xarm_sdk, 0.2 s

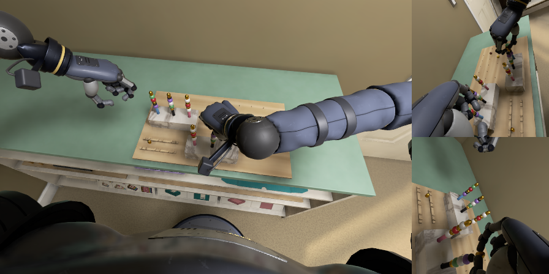R 400 25 167, 29 -3 -96, 68 71 19, 1, tips 20 34 106, 22 55 108, 7 45 62, -10 43 56, -22 42 51. L 399 279 241, -5 -4 -100, -58 81 0, 11, tips 18 -29 106, 18 -65 108, 6 -43 74, -10 -41 66, -22 -39 60. Base. Head 8 60. Camera 116 10 609, 50 7 -86, 14 -99 0
right.set_servo_cartesian([400.2, 24.6, 167.2, 169.1, 12.8, 133.9])
right.set_gripper_position(9)
right.move_thumb(20.0, 34.1, 106.3)
right.move_index(21.8, 55.5, 107.9)
right.move_middle(6.7, 44.9, 62.4)
right.move_ring(-10.1, 43.3, 55.9)
right.move_little(-21.8, 41.6, 51.2)
left.set_servo_cartesian([398.7, 278.7, 241.1, -179.9, -4.0, -144.4])
left.set_gripper_position(94)
left.move_thumb(17.8, -28.5, 106.1)
left.move_index(17.6, -65.0, 107.7)
left.move_middle(6.2, -43.3, 73.8)
left.move_ring(-10.1, -40.6, 65.6)
left.move_little(-21.7, -39.1, 59.5)
base.move(0.0, 0.0, 0.0)
head.move(8.2, 59.8)

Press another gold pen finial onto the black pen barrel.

right.set_servo_cartesian([400.4, 24.6, 161.9, 168.5, 13.2, 133.7])
right.set_gripper_position(0)
right.move_thumb(21.2, 44.1, 100.4)
right.move_index(21.0, 45.9, 101.9)
right.move_middle(6.7, 44.6, 63.1)
right.move_ring(-10.0, 42.9, 55.8)
right.move_little(-21.1, 40.7, 51.5)
left.set_servo_cartesian([398.8, 278.6, 241.2, -179.8, -3.9, -144.4])
left.set_gripper_position(95)
left.move_thumb(17.5, -28.6, 106.7)
left.move_index(17.4, -64.6, 107.6)
left.move_middle(6.2, -43.4, 73.5)
left.move_ring(-10.2, -40.5, 65.4)
left.move_little(-21.3, -38.8, 59.2)
